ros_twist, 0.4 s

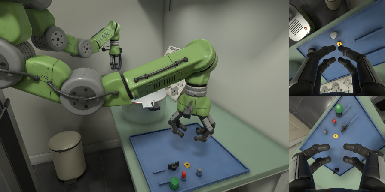R 472 -281 115, -1 0 -100, -62 78 0, 31, tips 18 -23 130, 18 23 131, -18 23 131, -18 -23 131. L 475 508 149, 0 -1 -100, 60 80 0, 5, tips 19 10 147, 18 -11 147, -18 -11 147, -18 11 146. Base. Camera 141 -639 465, 39 83 -41, 90 -43 -1

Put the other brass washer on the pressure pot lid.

right_twist: {linear: {x: 0.010, y: -0.001, z: -0.165}, angular: {x: 0.00, y: 0.00, z: 0.00}}
right_gripper: {position: 0.031}
right_thumb: {thumb_x: 0.000, thumb_y: 0.000, thumb_z: 0.000}
right_index: {index_x: 0.000, index_y: 0.000, index_z: 0.000}
right_middle: {middle_x: 0.000, middle_y: 0.000, middle_z: 0.000}
right_ring: {ring_x: 0.000, ring_y: 0.000, ring_z: 0.000}
left_twist: {linear: {x: 0.000, y: -0.001, z: 0.001}, angular: {x: 0.00, y: 0.00, z: 0.00}}
left_gripper: {position: 0.005}
left_thumb: {thumb_x: 0.000, thumb_y: 0.000, thumb_z: 0.000}
left_index: {index_x: 0.000, index_y: 0.000, index_z: 0.000}
left_middle: {middle_x: 0.000, middle_y: 0.000, middle_z: 0.000}
left_ring: {ring_x: 0.000, ring_y: 0.000, ring_z: 0.000}
cmd_vel: {linear: {x: 0.000, y: 0.000}, angular: {z: 0.000}}
